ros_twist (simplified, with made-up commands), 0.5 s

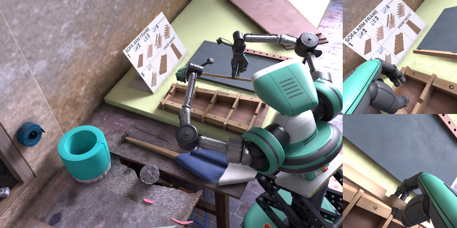R 569 -117 167, -27 54 -80, 31 -74 -60, 19, tips 15 30 124, 24 65 126, 6 64 125, -10 43 56, -22 42 51. L 684 101 201, 10 -8 -99, -98 15 -11, 25, tips 15 -27 125, 24 -66 125, 6 -67 125, -10 -40 66, -21 -39 60. Base. Camera -460 969 1445, 59 -38 -71, -63 -76 -12

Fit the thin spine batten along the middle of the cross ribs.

right_twist: {linear: {x: -0.078, y: 0.097, z: 0.047}, angular: {x: 0.85, y: 0.38, z: 0.08}}
right_gripper: {position: 0.005}
right_thumb: {thumb_x: 0.000, thumb_y: 0.000, thumb_z: 0.000}
right_index: {index_x: 0.000, index_y: 0.000, index_z: 0.000}
right_middle: {middle_x: 0.000, middle_y: 0.000, middle_z: 0.000}
right_ring: {ring_x: 0.000, ring_y: 0.000, ring_z: 0.000}
right_little: {little_x: 0.000, little_y: 0.000, little_z: 0.000}
left_twist: {linear: {x: -0.143, y: -0.103, z: 0.075}, angular: {x: -0.06, y: -0.16, z: -0.88}}
left_gripper: {position: 0.025}
left_thumb: {thumb_x: 0.000, thumb_y: 0.000, thumb_z: 0.000}
left_index: {index_x: 0.000, index_y: 0.000, index_z: 0.000}
left_middle: {middle_x: 0.000, middle_y: 0.000, middle_z: 0.000}
left_ring: {ring_x: 0.000, ring_y: 0.000, ring_z: 0.000}
left_little: {little_x: 0.000, little_y: 0.000, little_z: 0.000}
cmd_vel: {linear: {x: 0.000, y: 0.000}, angular: {z: 0.000}}
